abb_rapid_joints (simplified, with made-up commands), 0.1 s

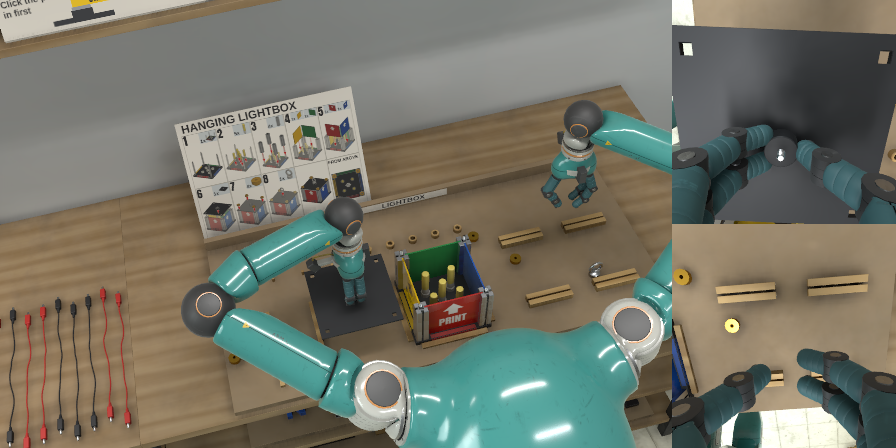R joints 129 88 -74 109 -67 102 -36, 457 -276 208, 0 0 -100, -2 -100 0, 19, tips 0 -19 145, 12 18 146, -12 17 146. L joints 135 86 -83 128 -65 90 70, 391 210 162, 0 0 -100, 100 0 0, 16, tips 0 17 145, 12 -16 146, -12 -16 146. Torso joints 362. Base. Camera -558 350 1549, 63 -8 -77, -22 -97 -8
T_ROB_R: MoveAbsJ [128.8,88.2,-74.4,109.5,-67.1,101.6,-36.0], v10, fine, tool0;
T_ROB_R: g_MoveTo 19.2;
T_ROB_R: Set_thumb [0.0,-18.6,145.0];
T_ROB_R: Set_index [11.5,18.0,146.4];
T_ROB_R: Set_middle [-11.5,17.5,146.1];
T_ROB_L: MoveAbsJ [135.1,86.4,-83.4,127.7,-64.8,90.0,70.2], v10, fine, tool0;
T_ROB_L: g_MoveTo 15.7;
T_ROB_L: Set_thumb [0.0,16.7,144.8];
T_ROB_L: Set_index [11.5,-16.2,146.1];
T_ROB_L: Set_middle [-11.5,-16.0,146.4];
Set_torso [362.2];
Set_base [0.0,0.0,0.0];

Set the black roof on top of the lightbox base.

T_ROB_R: MoveAbsJ [128.8,88.2,-74.4,109.4,-67.1,101.6,-36.1], v10, fine, tool0;
T_ROB_R: g_MoveTo 19.0;
T_ROB_R: Set_thumb [0.0,-18.7,145.0];
T_ROB_R: Set_index [11.5,17.6,146.4];
T_ROB_R: Set_middle [-11.5,16.9,146.1];
T_ROB_L: MoveAbsJ [138.7,75.8,-82.4,123.3,-61.8,90.2,77.2], v500, fine, tool0;
T_ROB_L: g_MoveTo 1.0;
T_ROB_L: Set_thumb [0.0,-3.9,135.1];
T_ROB_L: Set_index [11.5,-1.2,140.1];
T_ROB_L: Set_middle [-11.5,-0.5,140.0];
Set_base [0.0,-0.1,0.0];
